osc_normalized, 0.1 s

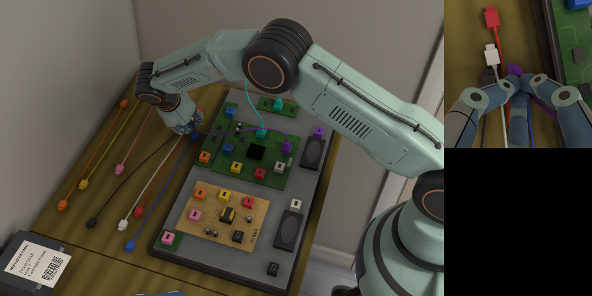R 575 -220 868, -15 -42 -89, -76 62 -17, 0, tips 0 -6 149, 8 5 149, -7 5 150. Base. Camera 187 667 1907, 21 -61 -76, -95 -33 0

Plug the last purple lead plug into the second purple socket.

[0.002, 0.001, 0.024, 0.000, 0.000, 0.000, 0.99, 0.000, 0.022, -0.013, -0.015, -0.009, -0.024, 0.030, -0.016, -0.020, 0.000, 0.000, 0.000]
